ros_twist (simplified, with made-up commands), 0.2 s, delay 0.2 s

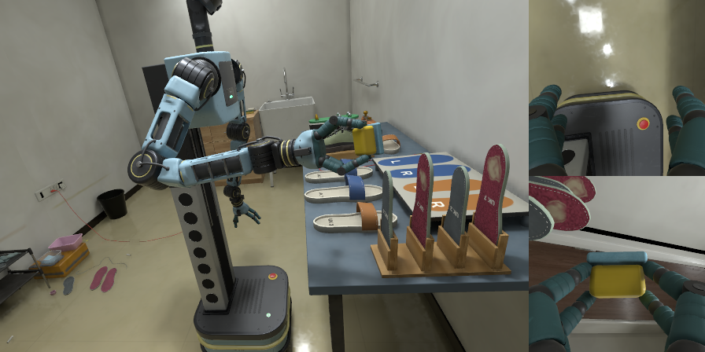R 473 -483 1113, 94 -30 15, -7 26 96, 50, tips 18 -33 130, 19 34 131, -19 33 131, -19 -32 131. L 14 274 497, 16 24 -96, 99 -7 15, 112, tips 19 66 131, 19 -66 131, -19 -66 131, -19 66 131. Base. Camera 364 -1043 1281, -15 92 -37, 98 11 -14

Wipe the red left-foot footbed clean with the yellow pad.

right_twist: {linear: {x: 0.063, y: -0.034, z: 0.012}, angular: {x: 1.45, y: -0.06, z: -0.37}}
right_gripper: {position: 0.036}
right_thumb: {thumb_x: 0.000, thumb_y: 0.000, thumb_z: 0.000}
right_index: {index_x: 0.000, index_y: 0.000, index_z: 0.000}
right_middle: {middle_x: 0.000, middle_y: 0.000, middle_z: 0.000}
right_ring: {ring_x: 0.000, ring_y: 0.000, ring_z: 0.000}
left_twist: {linear: {x: 0.000, y: 0.000, z: 0.000}, angular: {x: 0.00, y: 0.00, z: 0.00}}
left_gripper: {position: 0.112}
left_thumb: {thumb_x: 0.000, thumb_y: 0.000, thumb_z: 0.000}
left_index: {index_x: 0.000, index_y: 0.000, index_z: 0.000}
left_middle: {middle_x: 0.000, middle_y: 0.000, middle_z: 0.000}
left_ring: {ring_x: 0.000, ring_y: 0.000, ring_z: 0.000}
cmd_vel: {linear: {x: 0.000, y: 0.000}, angular: {z: 0.00}}
